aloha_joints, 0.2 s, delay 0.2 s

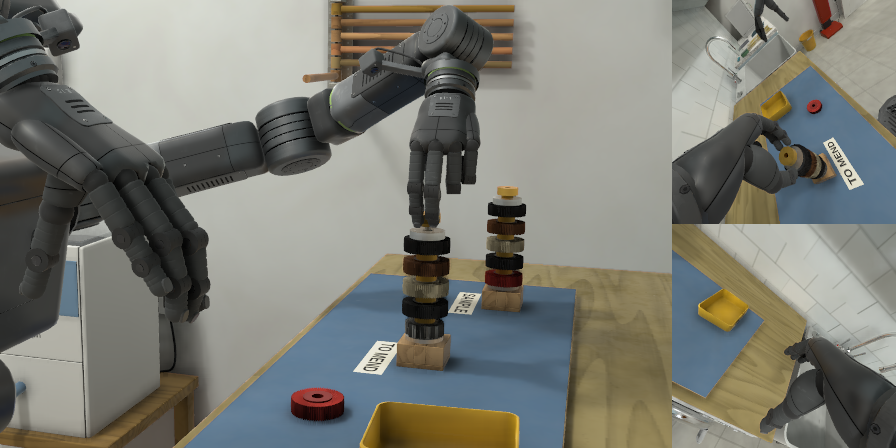R joints 6 119 26 104 108 -68 27, 469 -381 1083, 0 0 -100, 100 0 0, 96, tips 15 -12 123, 21 106 124, 4 106 125, -13 107 122, -28 104 102. L joints 114 24 -72 52 117 -94 -50, 595 121 1063, 0 0 -100, -5 100 0, 35, tips 14 -22 124, 24 -72 126, 6 -72 125, -10 -40 66, -21 -39 60. Torso joints 174. Camera 766 -897 1233, -26 95 -18, 96 27 1
[1.997, 0.423, -1.262, 0.910, 2.036, -1.642, -0.865, 0.37, 0.014, -0.022, 0.124, 0.024, -0.072, 0.126, 0.006, -0.072, 0.125, -0.010, -0.040, 0.066, -0.021, -0.039, 0.060, 0.112, 2.080, 0.449, 1.813, 1.887, -1.181, 0.465, 1.00, 0.015, -0.012, 0.123, 0.021, 0.106, 0.124, 0.004, 0.106, 0.125, -0.013, 0.107, 0.122, -0.028, 0.104, 0.102, 0.174]

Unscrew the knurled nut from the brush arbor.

[1.997, 0.438, -1.265, 0.939, 2.028, -1.623, -0.824, 0.24, 0.015, -0.028, 0.124, 0.024, -0.065, 0.125, 0.006, -0.068, 0.125, -0.010, -0.040, 0.066, -0.021, -0.039, 0.059, 0.111, 2.080, 0.449, 1.813, 1.887, -1.181, 0.465, 1.00, 0.015, -0.012, 0.123, 0.021, 0.106, 0.124, 0.004, 0.106, 0.125, -0.013, 0.107, 0.122, -0.028, 0.104, 0.102, 0.174]
